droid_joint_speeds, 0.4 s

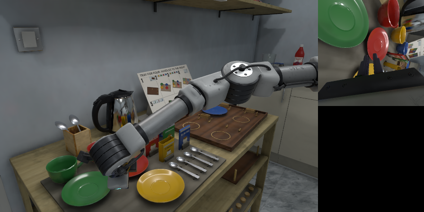R joints -60 90 -121 40 -103 96 35, 535 606 70, 64 -29 -71, 65 -29 70, 13. Torso joints 675. Base. Camera 30 752 461, 83 -44 -34, -47 -88 -1

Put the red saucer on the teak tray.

[0.05, -0.09, -0.04, -0.01, -0.04, -0.10, 0.02, 0.88, 0.000, 0.000, 0.000, 0.000]
